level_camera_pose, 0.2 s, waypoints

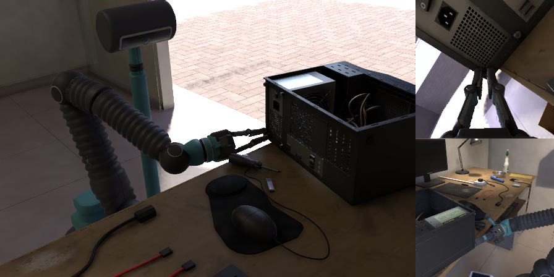R 107 532 1057, 95 -6 32, 24 79 -56, 7. Camera 546, -3 45 89, 100 6 0
R527633514595494532524579444007

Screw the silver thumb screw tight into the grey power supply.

R526633514595497530510597477000
